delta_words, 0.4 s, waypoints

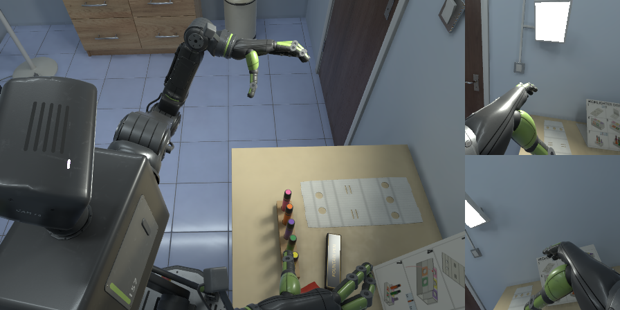R 126 533 175, 43 47 77, 90 -30 -32, 96, tips 15 -12 123, 21 106 124, 4 106 125, -13 107 122, -28 104 102. L 98 586 639, 52 59 -62, -85 34 -39, 96, tips 15 30 111, 21 -126 110, 4 -127 110, -13 -126 109, -30 -122 88. Base. Camera 967, -2 81 58, 100 3 0

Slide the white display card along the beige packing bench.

R right 0 tipaway 0 L right 34 down 92 near 11 tipaway 4 cw 18 tipright 6t500498503i500502502m500501501r500503503l500503503
